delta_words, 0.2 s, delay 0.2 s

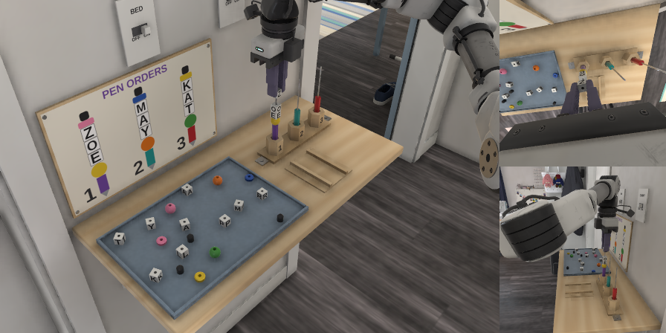R 52 497 834, 0 100 0, 64 0 77, 15. Camera 670, 0 65 76, 100 1 0

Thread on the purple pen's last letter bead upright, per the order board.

R down 21 close 15
